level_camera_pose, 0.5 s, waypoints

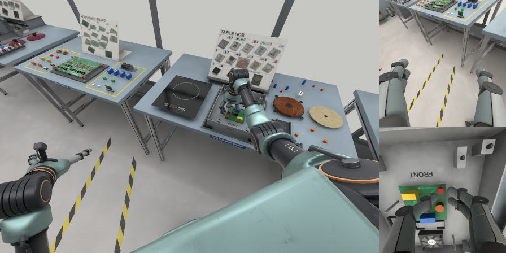R 221 624 585, 0 100 0, -92 0 39, 19, tips 0 -19 146, 12 17 147, -12 18 147. L -443 469 237, -42 59 69, 91 24 34, 126, tips 0 75 145, 12 -74 147, -12 -74 147. Base. Head -22 52. Camera 1537, 0 79 61, 100 0 0
R555656396500600500408500539019t500500500i500500500m500500500 L389617309458559569591524534126t500500500i500500500m500500500 B500500500 E500500

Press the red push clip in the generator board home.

R556659396500600500408500539019
